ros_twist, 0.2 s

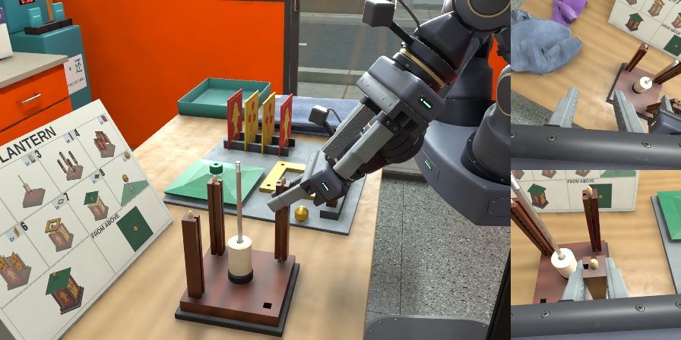R 487 268 161, 78 -14 -61, -19 -98 -1, 21. L 412 464 336, 63 12 -77, 18 -98 0, 44. Base. Camera 480 995 582, 5 -89 -45, -100 -6 -1

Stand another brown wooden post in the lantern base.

right_twist: {linear: {x: 0.000, y: 0.000, z: -0.022}, angular: {x: 0.00, y: 0.00, z: 0.00}}
right_gripper: {position: 0.010}
left_twist: {linear: {x: 0.000, y: 0.000, z: 0.000}, angular: {x: 0.00, y: 0.00, z: 0.00}}
left_gripper: {position: 0.044}
cmd_vel: {linear: {x: 0.000, y: 0.000}, angular: {z: 0.00}}
